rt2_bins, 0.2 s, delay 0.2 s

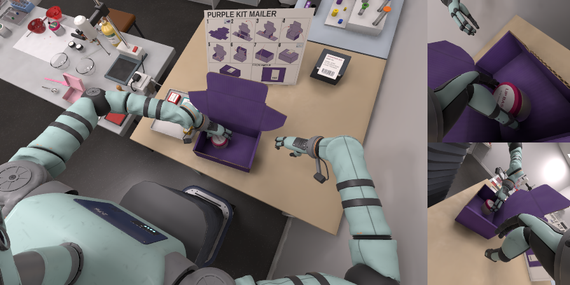R 463 -288 955, 1 9 -100, 16 98 9, 36, tips 13 15 105, 18 64 105, 4 64 105. L 443 -30 862, 0 0 -100, -36 93 0, 79, tips 12 7 104, 17 -85 105, 3 -84 106. Base. Camera 223 -221 1623, 24 25 -94, 43 -89 -13

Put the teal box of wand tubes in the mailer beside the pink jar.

0 128 128 128 128 128 128 141 128 128 128 128 128 128 128 128 128 124 159 149 128 131 155 1 128 130 128 128 127 128 128 128 128 128 128 128
